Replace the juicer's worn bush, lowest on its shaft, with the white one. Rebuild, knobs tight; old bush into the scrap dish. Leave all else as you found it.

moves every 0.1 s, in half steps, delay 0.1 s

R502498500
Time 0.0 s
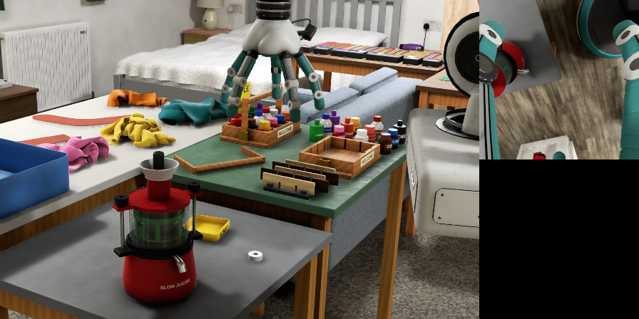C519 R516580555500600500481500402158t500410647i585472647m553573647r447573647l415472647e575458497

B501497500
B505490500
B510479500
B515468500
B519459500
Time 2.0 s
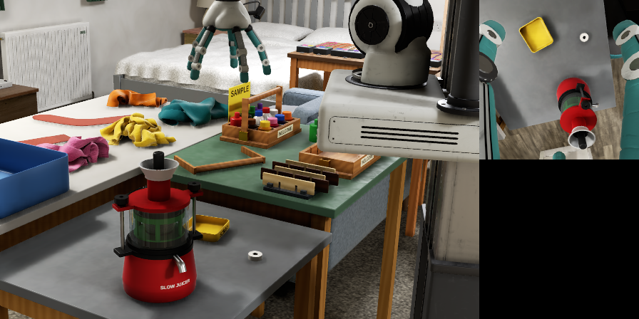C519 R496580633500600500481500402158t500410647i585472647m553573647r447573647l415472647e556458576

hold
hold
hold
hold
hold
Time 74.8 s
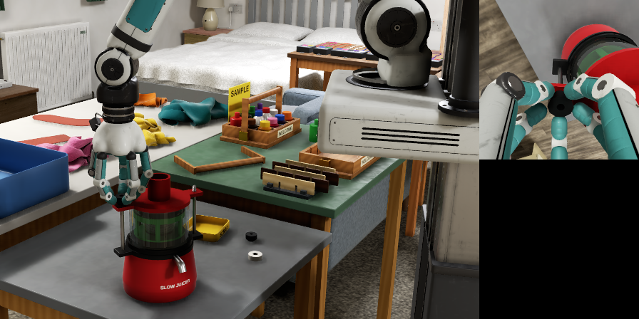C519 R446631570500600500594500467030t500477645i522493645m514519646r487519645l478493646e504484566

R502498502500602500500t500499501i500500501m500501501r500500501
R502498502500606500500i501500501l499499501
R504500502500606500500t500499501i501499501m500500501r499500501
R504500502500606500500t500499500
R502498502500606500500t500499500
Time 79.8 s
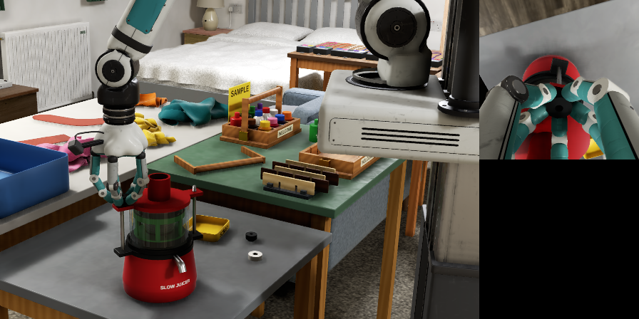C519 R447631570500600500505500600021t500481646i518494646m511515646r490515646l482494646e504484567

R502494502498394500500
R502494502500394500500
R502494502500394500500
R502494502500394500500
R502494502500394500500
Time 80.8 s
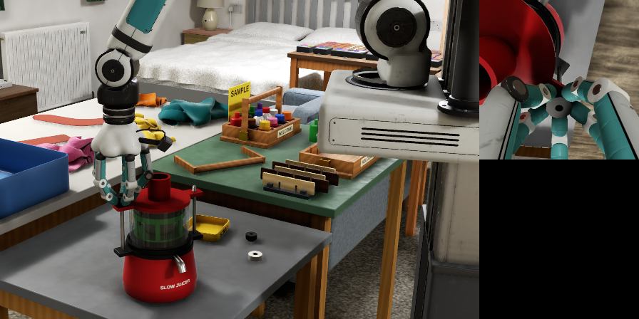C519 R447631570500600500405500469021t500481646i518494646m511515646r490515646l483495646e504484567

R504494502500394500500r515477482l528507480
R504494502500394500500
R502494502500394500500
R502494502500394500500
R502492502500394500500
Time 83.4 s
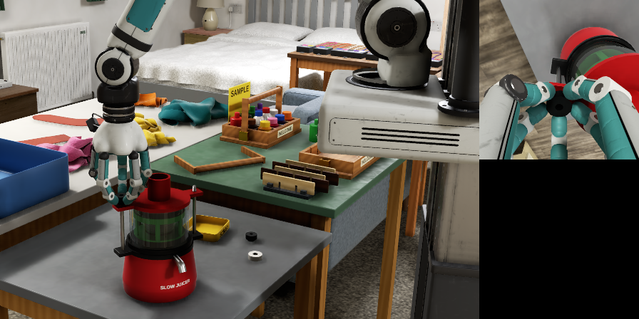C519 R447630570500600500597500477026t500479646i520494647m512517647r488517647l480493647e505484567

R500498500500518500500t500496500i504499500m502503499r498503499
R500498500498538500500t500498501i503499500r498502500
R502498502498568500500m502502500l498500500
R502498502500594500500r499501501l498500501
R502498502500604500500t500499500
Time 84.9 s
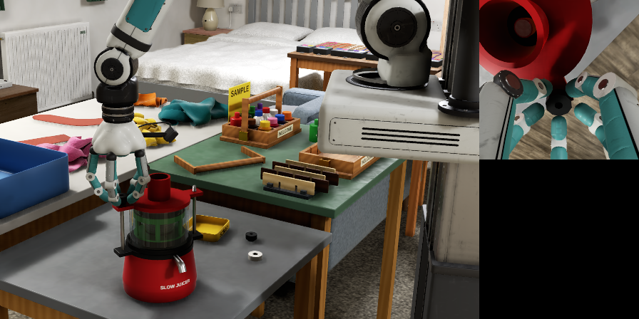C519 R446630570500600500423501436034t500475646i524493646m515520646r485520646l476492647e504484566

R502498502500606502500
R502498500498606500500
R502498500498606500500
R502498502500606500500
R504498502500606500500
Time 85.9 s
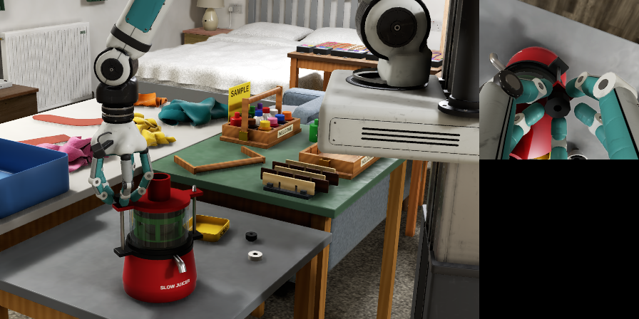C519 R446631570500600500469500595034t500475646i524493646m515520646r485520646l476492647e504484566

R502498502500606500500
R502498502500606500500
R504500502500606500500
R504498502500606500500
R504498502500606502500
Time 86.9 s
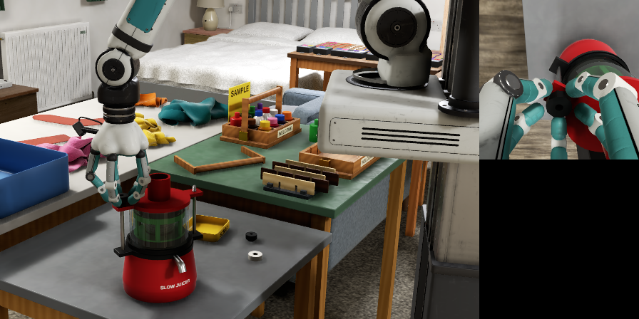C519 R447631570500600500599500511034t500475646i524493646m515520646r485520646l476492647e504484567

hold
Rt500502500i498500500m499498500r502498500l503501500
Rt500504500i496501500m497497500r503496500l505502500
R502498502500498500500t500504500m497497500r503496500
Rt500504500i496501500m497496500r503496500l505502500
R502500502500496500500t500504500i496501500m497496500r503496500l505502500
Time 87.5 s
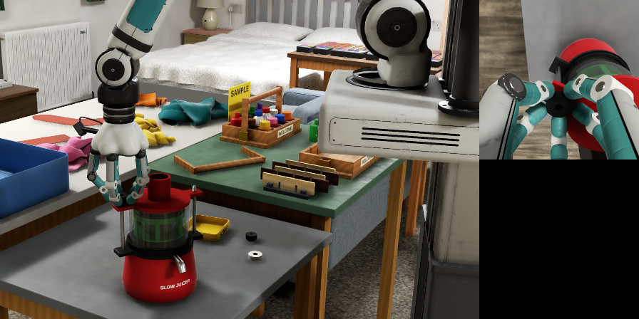C519 R447631570500600500599500511027t500479646i520493646m513518646r488517647l480494647e504484567

R502500502500494500500t500499500i498501500m497496500r500500499l501500499
R502500502500486500500t500504498i494502497m497495497r504494496l508502496
R502500502500470502500t500512493i484505490m490486490r511485489l518506489
R502498502498440502500t500519490i476507484m486480484r516479484l526509483
R502496502500412500500t500514493i481505489m489484488r513483488l521508487
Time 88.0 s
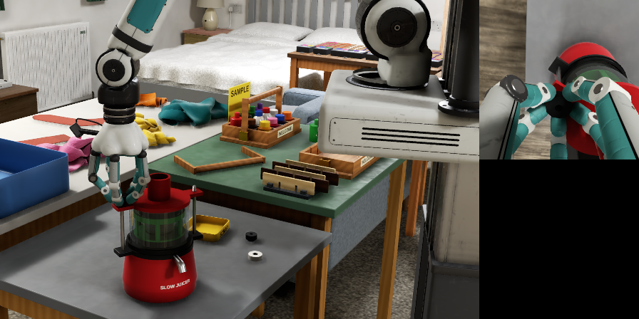C519 R447631570500600500596500528021t500481646i518495646m510515646r489515646l482494646e504484567

R502496502500398500500t500514492i480505488m489483487r514483487l522509486
R502496502500394500500t500516491i477506486m488481486r516481485l524510484
R502496502500394500500t500518489i475507483m486478483r517479482l527511481
R502496500500394500500t500519488i474507482m485478482r518478481l528511480
R502496500500394500500r517477482
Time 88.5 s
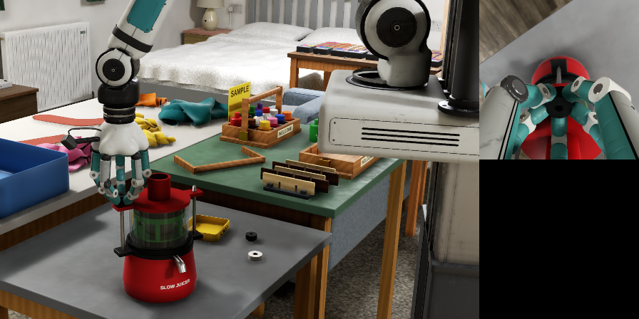C519 R447631570500600500534500594021t500481646i518494645m511515646r489515646l483494646e504484567

R502498502500394500500
R502498502500394500500
R502498502500394500500
R502498502500394500500
R502498502500394500500
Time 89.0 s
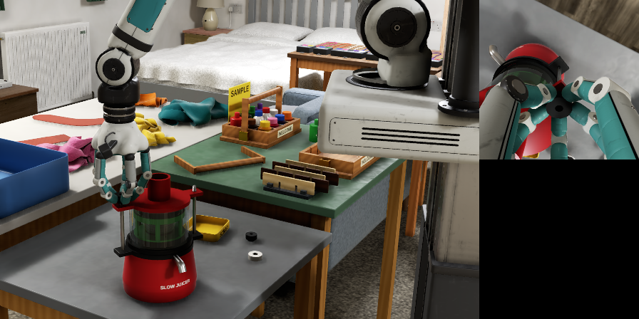C519 R447631570500600500442500581020t500482645i518494645m511515646r489515646l483494646e505484567

R502498502500394500500
R502498502500394500500
R502496502500394500500
R504496502500394500500
R504498502500394500500
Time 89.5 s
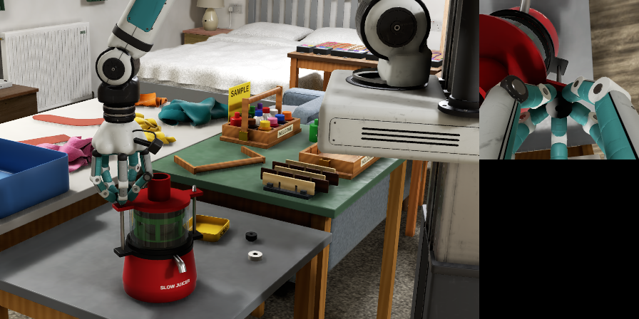C519 R447630570500600500400500498020t500482645i518494645m511515646r489515646l483494646e505484567

R502498500500394500500
R502498500500394500500
R502498502500394500500
R502498502500394500500
R502498502500394500500
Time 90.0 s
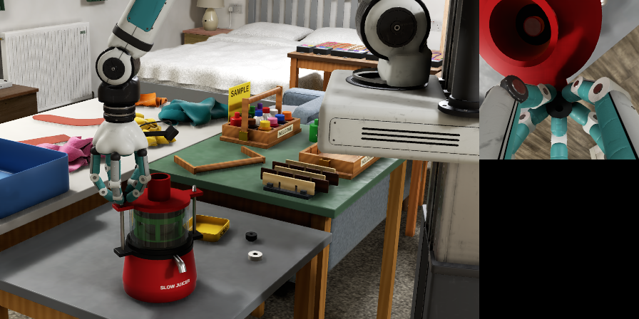C519 R447630570500600500445500416020t500482645i518494645m511515646r489515646l483494646e505483567

R502496502500394500500
R502496502500394500500
R502498502500394500500
R502498502500394502500
R502498500500394502500
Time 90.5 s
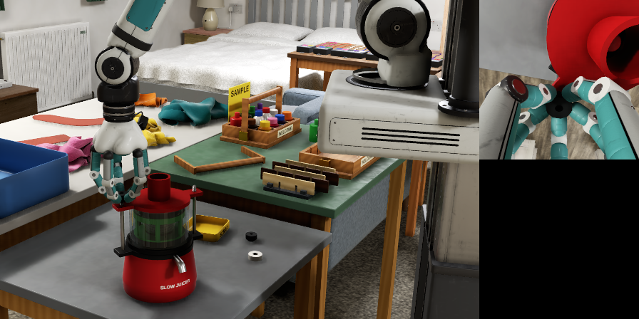C519 R447630570500600500538500408020t500482645i518494645m511515646r489515646l483494646e505484567

R502498502500394500500
R502498502500394500500
R502498502500402500500
R504496502500438500500
R502496502500476500500
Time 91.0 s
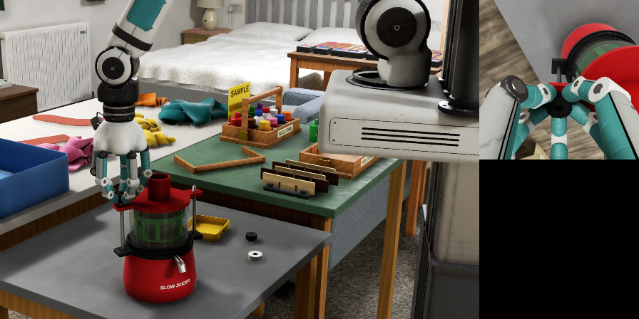C519 R447630570500600500597500474020t500482645i518494645m511515646r489515646l483494646e505483567

R502498502t500516491i477505486m486480485r515480485l524510484
Rt500513493i481504489m489484488r512484488l520509487
R502496502
R502478502
R502460506500502500500l520508487
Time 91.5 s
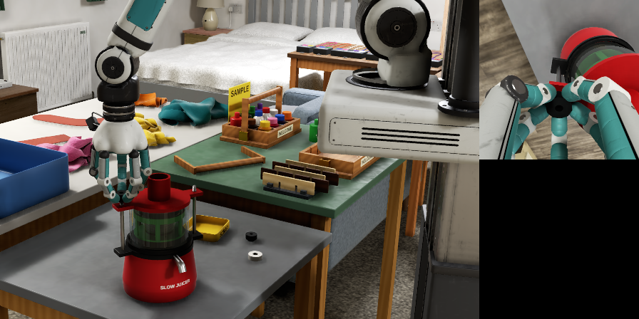C519 R447630570500600500598500479021t500481646i518494645m511515646r489515646l482495646e505483567

R499456524500508500500
R499466546500512500500
R492492571500520500500
R491520589500524500500
R491542595500528500500
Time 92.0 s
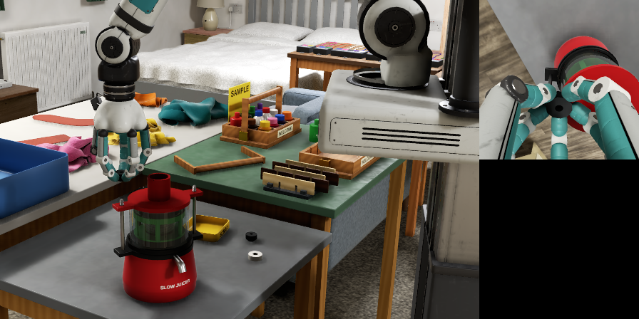C519 R445623581500600500595500468021t500481646i518494645m511515646r489515646l482495646e509480571

R491550591500528502500
R491556587500528502500t500515491i479505487m487482486r513481486l523508485
R493560585500528500500t500517490i476506485m485479484r515479484l525509483
R493566581502526500500t500519489i474507483m484478482r516477482l528510481
R492570577502526500500
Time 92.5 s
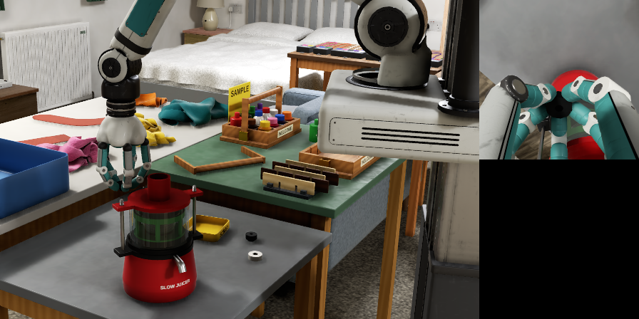C519 R442638605500600499583499444021t500481646i518494645m511515645r489515646l483494646e501492584

R492572573502528502500
R494574570500528502500
R494578566500528502500
R495584560502528500500
R495588550502526500500
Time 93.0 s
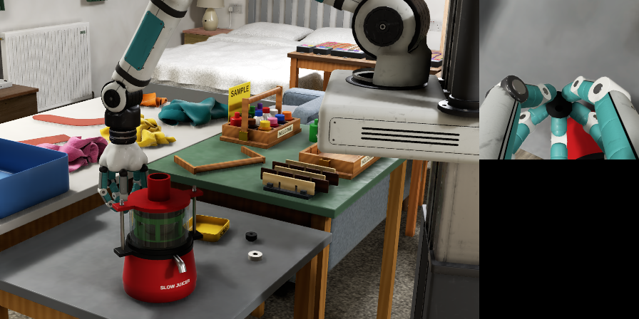C519 R440659623500600499566499425021t500481646i518494645m511515645r489515646l483494646e494511597

R496588540500524502500
R500576528500518502500
R501562514502510502500
R500544504
R502528500t500513493i481504489m488483488r512483488l521509487
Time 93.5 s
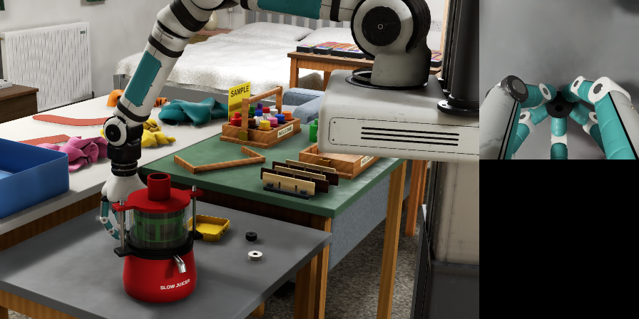C519 R439679631500600500554500416021t500481646i518494645m511515645r489515646l483494646e491532604

R502512500m489484489r511484489l520508488
Rl520508487
Rt500514492i480505489m488483488r512482488l522509486
hold
Rt500512494i484504491m490486490r510486490l518507489
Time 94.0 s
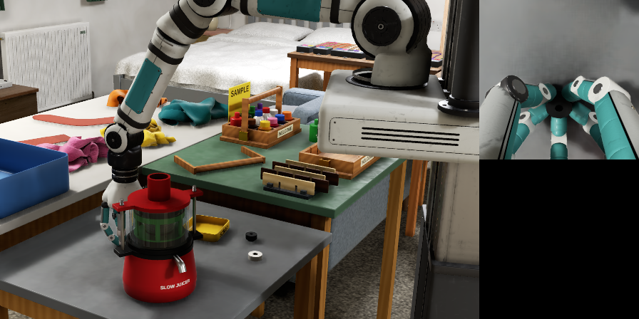C519 R439682631500600500554500416021t500481646i518494646m511515646r489515646l483494647e491535604

R502498500t500504498i494501497m496495497r504495497l506502497
Rt500499500i500500499m500501500r500501500l499500500
Ri501500500
Rt500499500m501500500r500500499
Rm500500499r500500499l499500500
Rt500497500i502499500m502502500r498502500l497499500
Rt500493500i507497500m504506500r495507500l491497499
R500494500t500490500i511496500m506509500r493510500l489497499
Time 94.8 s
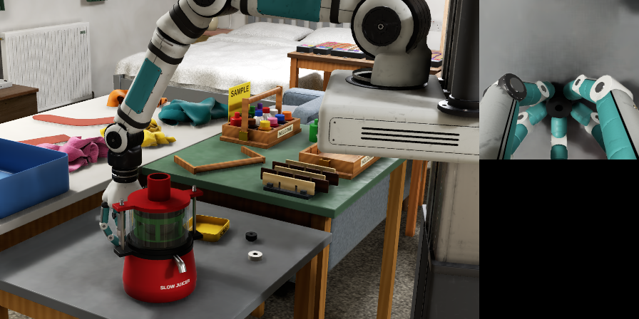C519 R439682631500600500554500416027t500478646i520494646m512517646r488517646l480493647e491535604

R500476500t500489500i512496500m507510500r493510500l489496500
R502456498t500489501i512496501m507510501r493510501l489496501
R502432498t500489501i511497501m507510501r493509501l489496501
R504414496t500489500i511497500m507510500r493509500l489497500
R506398492t500489500i511496500m507510500r493509500l489497500
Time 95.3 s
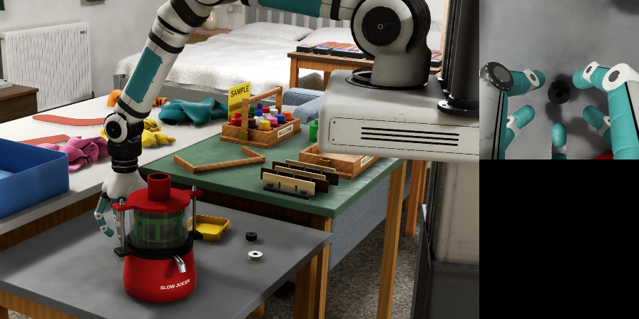C519 R439674631500600500554500416060t500462647i536488647m522530646r478531647l464488647e492528603

R509390483t500489500i511496500m507509500r493510500l489497500
R515388475t500489500i511496500m507509500r493510500l489496500
R518390469t500489500i512496500m507509500r493510500l489496500
R522394459t500489500i512496500m507510500r493509500l489496500
R525398448t500489500i511497500m507510500r493509500l489496500
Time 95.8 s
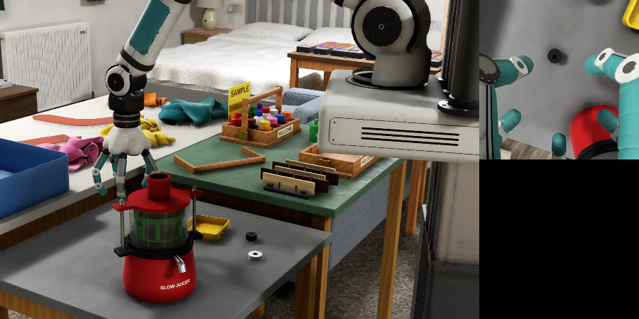C519 R442646626499600501554501416095t500444647i553483647m532545647r467545647l448483647e499503598

R531408440t500489500i511497500m507510500r493509500l489496500
R534416432t500489500i511497500m507509500r494509500l489497500
R540426422t500489500i511496500m507509500r494509500l489497500
R543436415m505507500r495507500l492498500
R547452409t500496499l495498499
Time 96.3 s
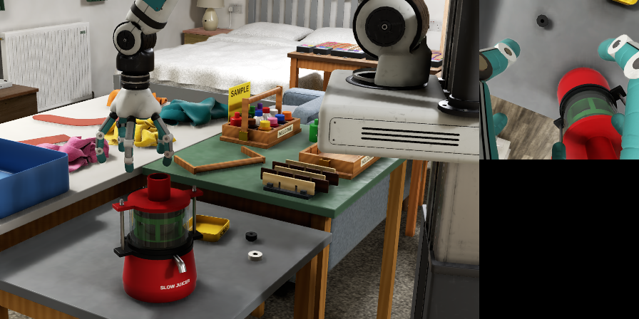C519 R450622610499600501554501416131t500426647i570477647m543559647r457559647l430477647e511481585

R549466405
R548488403
R545508411
R533526440
R516534471
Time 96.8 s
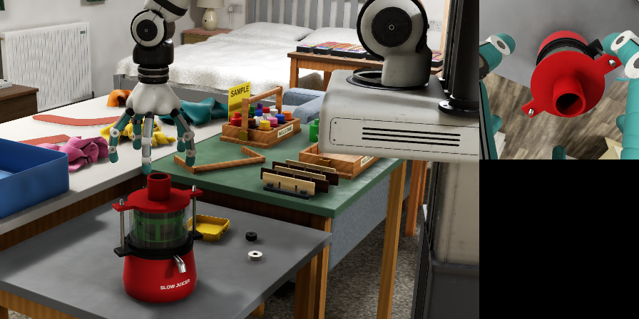C519 R462616585499600501554501416140t500422646i574476647m546563647r454563647l426476647e521471572

R508526492
hold
hold
hold
R502516502
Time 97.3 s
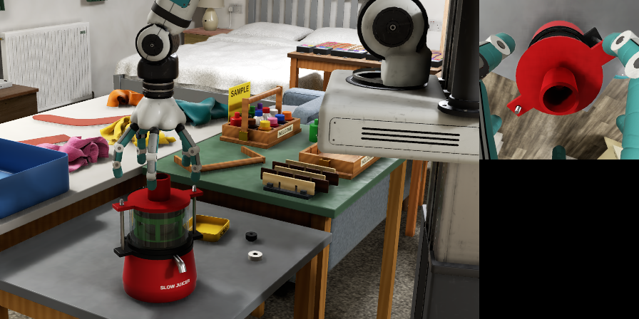C519 R464621581500600500554500416140t500422646i574476647m546563647r454563647l426476646e518472571

R502538502
R502556502
R502560502
R502560502
R502556502
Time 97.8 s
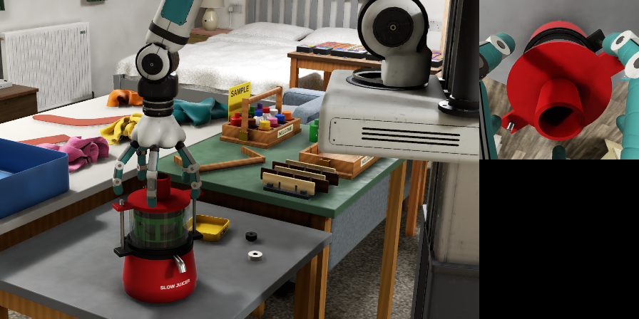C519 R464632581500600500554500416140t500422646i574476647m546563647r454563647l426476646e511478573

R502544500
R504530500
R504514502
hold
hold
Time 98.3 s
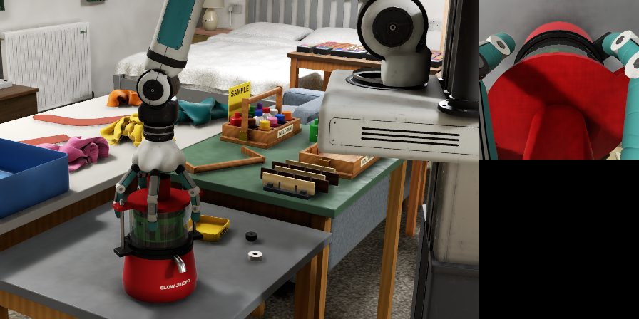C519 R464642581500600500554500416140t500422646i574476647m546563647r454563647l426476646e504486574

R502498500
Rt500505500i499500499m500499499l502501500
Rt500509500i496501499m498497499r502497499l505502500
Rt500507500i496502500m497496500l505502500
Rt500502500i495502500m496495500r503497499l505502500
Ri494502500m496495500r503496500l505502500
Rm497495500r504495500l505502500
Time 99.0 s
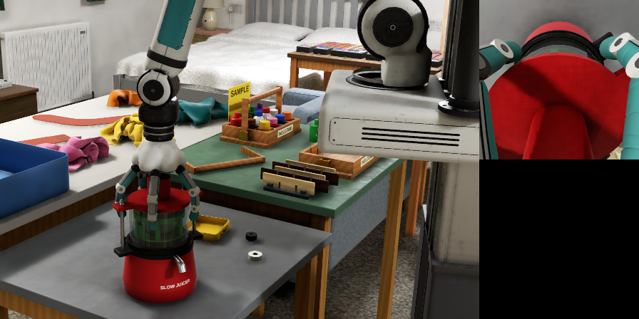C519 R464642581500600500554500416129t500430646i570477646m543559646r457559646l431478646e504486574

Rt500501500i495502500m497495500r504495500l505502500
Rt500503500i494502500m496495500r503495500l505501500
Rt500504500i494502500m496495500r503495500l505502500
Rt500504500i499500500m499500500r501499500l501500500
Rt500501500
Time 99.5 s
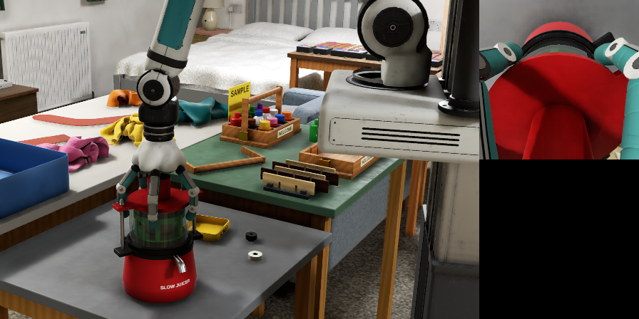C519 R464642581500600500554500416118t500432646i563479646m539553646r461554646l436479646e504486574

Rt500507500i486505500m491488500r509489500l514504500
Rt500517500i473509498m483477498r516477498l527509498
Rt500524498i464512494m478469494r522469494l536512494
R502496502m479471494r522471494
R502488502
R502474502
R502456502r521471494
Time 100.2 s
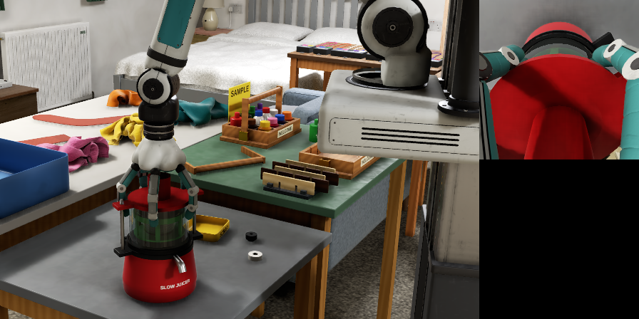C519 R464641581500600500554500416114t500434646i562480646m538552646r462552646l438480646e504485574

R502440500
R502430500
R502428502
R502426502
R500428502
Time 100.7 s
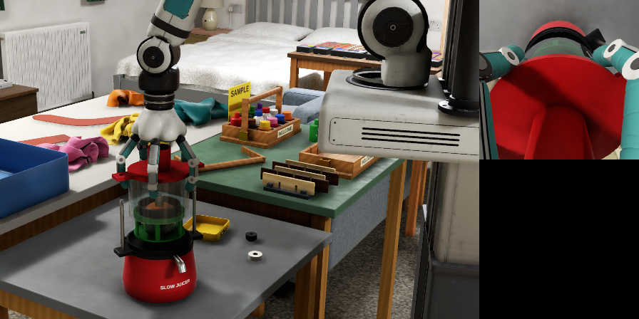C519 R464625581500600500554501416114t500434646i562480646m538552646r462552646l438480646e514475572

R502438502
R502454502
R502474502
hold
hold
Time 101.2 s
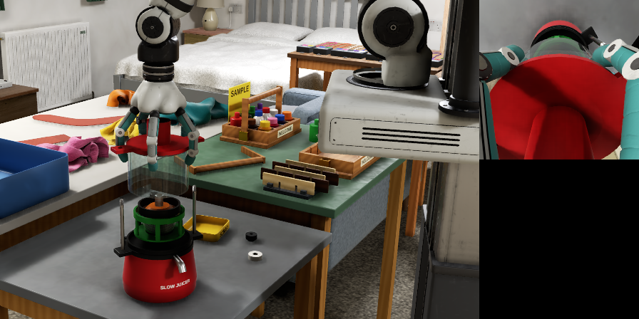C519 R464613581500600500554500416114t500434646i562480646m538552646r462552646l438480646e524468570

hold
R497484510
R487474523
R473488548
R462512568
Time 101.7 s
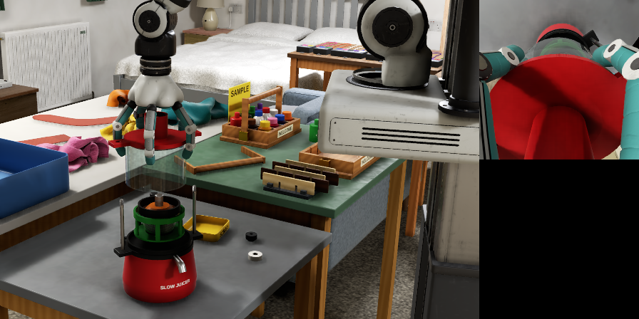C519 R462610584500600500554500416114t500434646i562480646m538552646r462552646l438480646e525468571

R453532581
R451540583
R453546581500500500500
R454550579
R454554577
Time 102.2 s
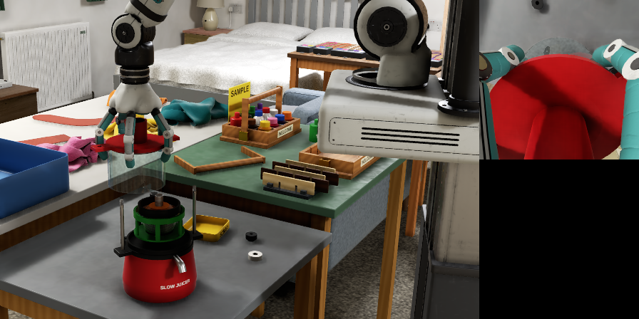C519 R449621605501600500554499416114t500434646i562480646m538552646r462552646l438480646e513479582

R454556577
R456558577
R456560575
R456562573
R458562571
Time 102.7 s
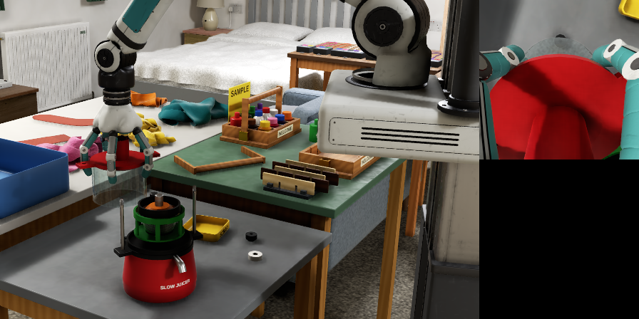C519 R436637625501600499554499416114t500434646i562480646m538552646r462552646l438480646e500498594

R458566569
R460568566
R462572562
R465572558
R474566542
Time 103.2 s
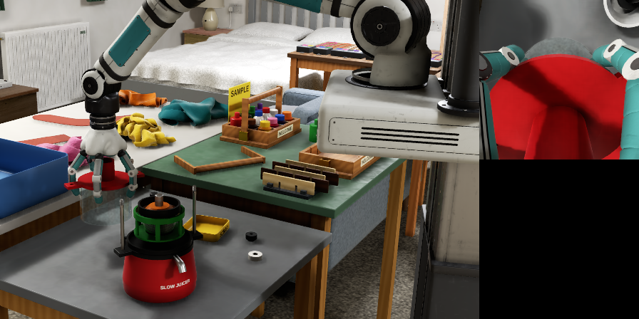C519 R425656643501600499554499416114t500434646i562480646m538552646r462552646l438480646e493524604

R483556525
R493540510
R498526504
R502510500
hold
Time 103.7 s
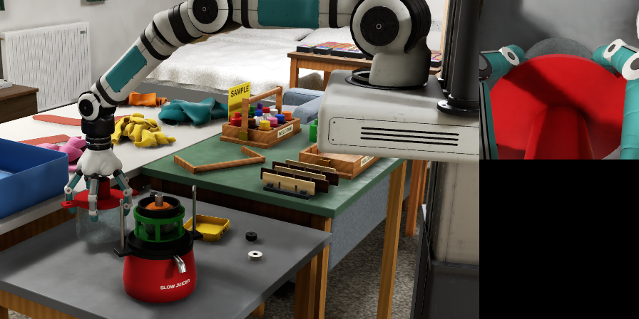C519 R422668648500600500554500416114t500434646i562480646m538552646r462552646l438480646e492544607

hold
R502500498t500517499i473508497m484478497r516477497l527509497
Rt500506500i491503500m494492500r505492500l509503500
Rt500499500i500500501m500500501r500500501l499500500
Ri501500500m500501500r500501500
hold
Rt500499500i500500499m500500499r499500500l499500500
Rt500497500i502499500m501502500r498502500l498499500
R502498500t500494500i506498500m504506500r496505500l494498500
Rt500492500i509497500m506508500r495507500l492497500
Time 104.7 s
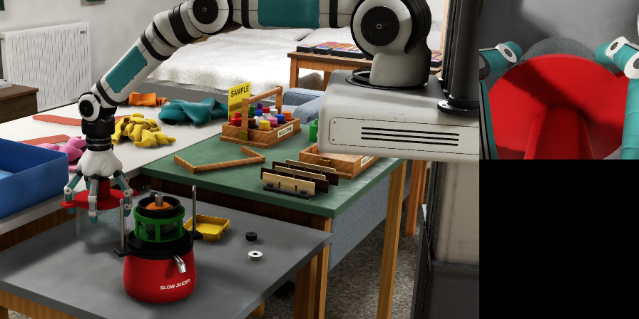C519 R422669648500600500554500416121t500430646i565479646m540555646r460555647l434479646e492544607

R502496500t500493500i509497500m506508500r495507500l492497500
Ri505498500
hold
hold
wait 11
R502494498
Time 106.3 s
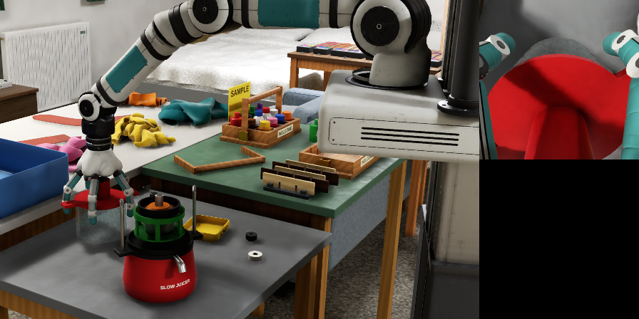C519 R422668648500600500554500416140t500422646i574476646m546564647r454563647l425476646e492544607

R502478498
R502458500
R502436500
R502420500
R502406498
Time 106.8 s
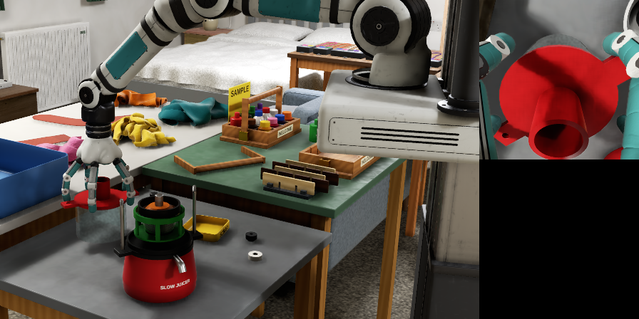C519 R422659648500600500554500416140t500422646i574476646m546564647r454563647l425476646e493536607

R506402492
R520412471
R537426446
R548440427
R553448417
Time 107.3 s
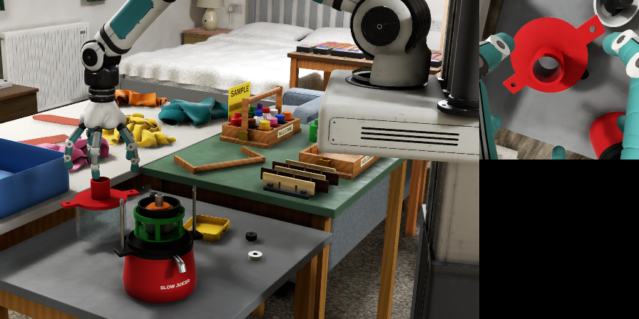C519 R427637640500600500554500416140t500422646i574475646m546564647r454563647l425475646e497513603

R555456413
R557462411
R557466411
R559470408
R559474408
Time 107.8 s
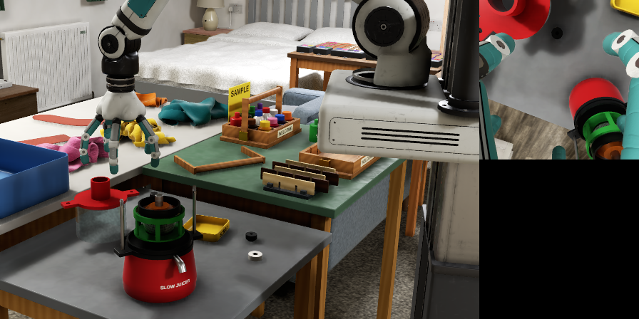C519 R441626617500600501554501416140t500422646i574475646m546564647r454563647l425475646e505490591

R559478408
R559482408
R559486408
R559496410
R553508419
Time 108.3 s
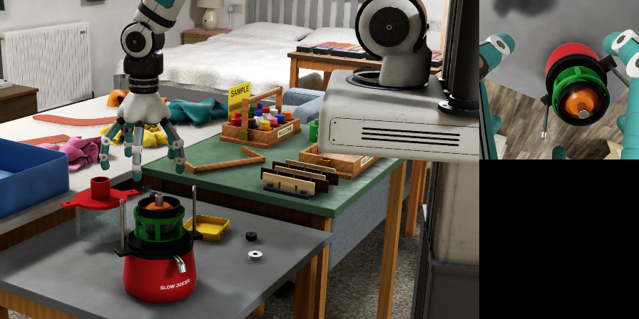C519 R457622592500600501554501416140t500422646i574475646m546564647r454563647l425475646e514477578

R541520442
R524526467
R511518485
R506506498
hold
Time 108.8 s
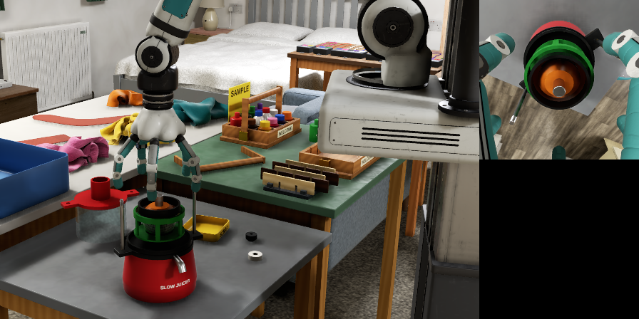C519 R464627581500600500554500416140t500422646i574475646m546564647r454563647l425475646e514475572

hold
R502520502t500506500i498501500m499499500r501499500l503501500
R500542500t500509500i495502500m497496500r503496500l506502500
R500560500t500507500i492503500m495493500r505493500l509503500
R502562502t500502500i495502500m494492500r503496500l506502500
